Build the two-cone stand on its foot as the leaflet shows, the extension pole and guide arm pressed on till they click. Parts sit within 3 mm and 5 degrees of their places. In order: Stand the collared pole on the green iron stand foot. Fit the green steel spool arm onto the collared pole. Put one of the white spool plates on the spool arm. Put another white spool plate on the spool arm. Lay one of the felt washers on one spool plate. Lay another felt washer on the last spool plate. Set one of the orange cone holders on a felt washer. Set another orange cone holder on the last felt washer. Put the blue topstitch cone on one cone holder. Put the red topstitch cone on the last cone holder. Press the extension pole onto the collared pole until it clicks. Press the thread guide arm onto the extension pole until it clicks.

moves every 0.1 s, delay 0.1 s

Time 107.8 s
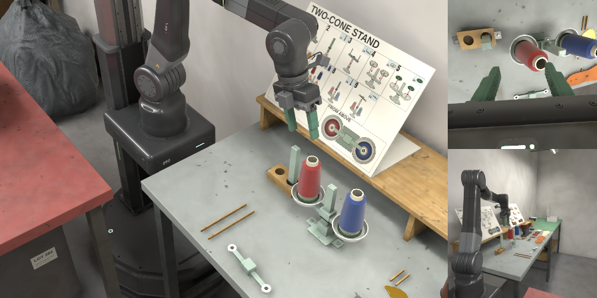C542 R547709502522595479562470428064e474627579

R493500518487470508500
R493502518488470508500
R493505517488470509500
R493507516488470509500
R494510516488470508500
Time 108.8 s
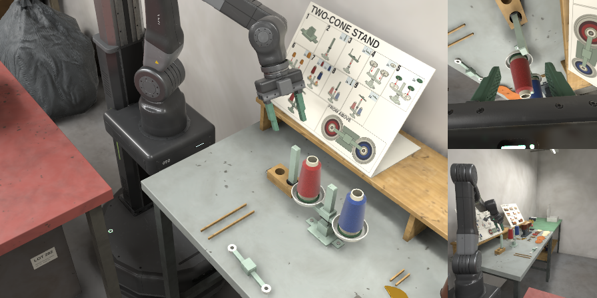C542 R541718519527588462591490541064e461624591

R501519501494486504500
R500511500
R499503499500498500500
hold
hold
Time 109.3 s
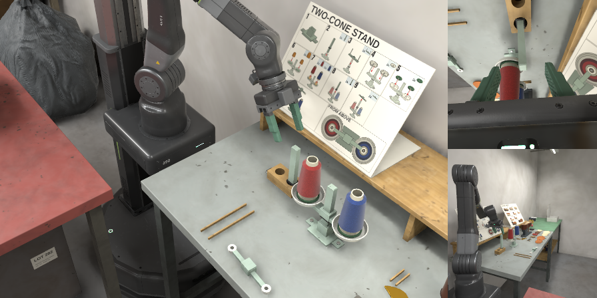C542 R542726519531587461579500561064e464624589

hold
hold
R500500500
hold
R500500500
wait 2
R502507496499500500472
R505515492
R509524488
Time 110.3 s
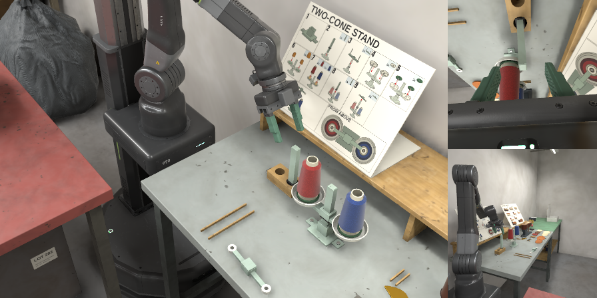C542 R542726519531587461579500561064e465624588

R511530486
R510528488
R507521491
R505514494
R503510496
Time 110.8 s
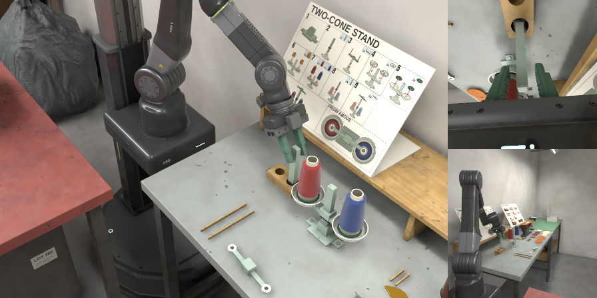C542 R548741512531587460579500561036e479628580

R501504498
hold
R499499500
hold
R499499500500500500464
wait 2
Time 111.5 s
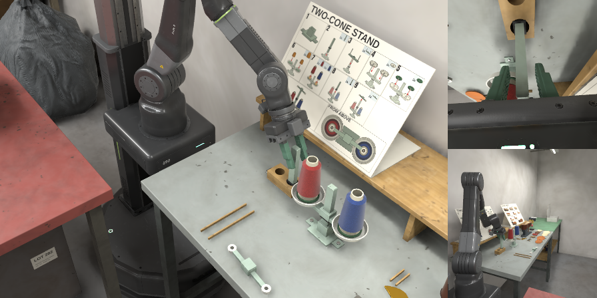C542 R549743511531586460579500561036e482629578

hold
hold
hold
R500498500
R500491500
R499481500
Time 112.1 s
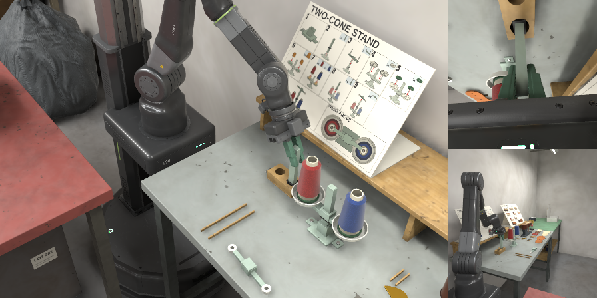C542 R549743511531586460579500561013e482629578

R499468500
R500456500
R500450499
R501448496
R503448492
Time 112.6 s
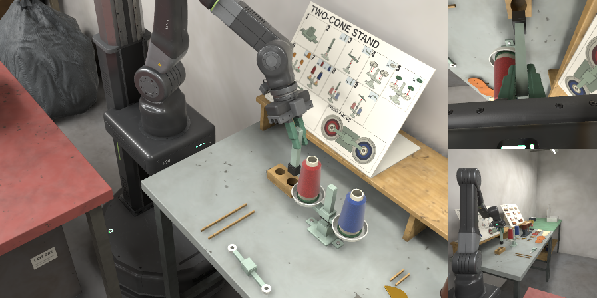C542 R549728511531586460579500561013e471626584

R505449489
R507451484
R508453480
R511457474
R514462469
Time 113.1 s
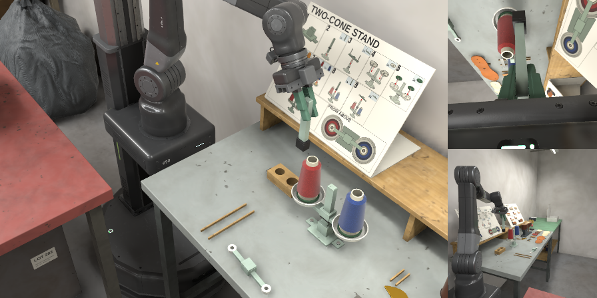C542 R552698503531587460579500561013e467625586

R517472462
R519482458
R519498456
R518513458
R514525468
